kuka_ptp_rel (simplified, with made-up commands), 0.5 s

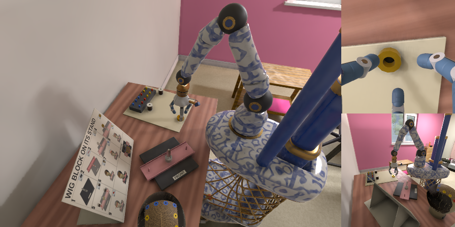R joints -4 26 2 131 -1 23 -58, 399 38 65, 0 1 -100, 42 91 1, 56, tips 0 -36 146, 31 18 147, -32 18 146. Torso joints 516. Base. Camera 51 697 823, 37 -59 -71, -84 -55 2

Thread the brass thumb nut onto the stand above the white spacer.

PTP_REL {A1 2.12, A2 2.51, A3 0.10, A4 -0.99, A5 -0.75, A6 -1.15, A7 -2.51}
GRIP(56.2)
